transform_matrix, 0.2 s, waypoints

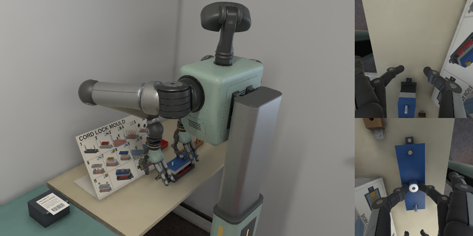R 303 -124 104, -4 0 -100, -99 -10 4, 18, tips 0 -19 145, 23 80 144, 0 16 147, -23 87 141. L 295 87 93, 0 0 -100, 100 9 0, 42, tips 0 30 145, 23 -102 129, 0 -29 147, -23 -100 131. Base. Camera -600 1012 1018, 58 -69 -44, -74 -67 8
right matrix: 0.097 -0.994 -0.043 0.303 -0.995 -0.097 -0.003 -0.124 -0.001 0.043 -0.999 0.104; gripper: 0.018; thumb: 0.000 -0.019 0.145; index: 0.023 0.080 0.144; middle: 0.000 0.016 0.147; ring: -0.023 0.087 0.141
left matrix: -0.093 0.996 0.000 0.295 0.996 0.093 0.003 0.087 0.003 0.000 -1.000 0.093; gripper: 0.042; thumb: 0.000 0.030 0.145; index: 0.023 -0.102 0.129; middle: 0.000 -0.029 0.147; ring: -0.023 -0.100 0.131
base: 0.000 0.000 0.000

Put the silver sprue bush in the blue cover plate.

right matrix: 0.097 -0.994 -0.051 0.303 -0.995 -0.097 -0.009 -0.124 0.004 0.051 -0.999 0.104; gripper: 0.019; thumb: 0.000 -0.019 0.144; index: 0.023 0.081 0.144; middle: 0.000 0.017 0.146; ring: -0.023 0.086 0.142
left thumb: 0.000 0.031 0.145; index: 0.023 -0.102 0.130; ring: -0.023 -0.103 0.128
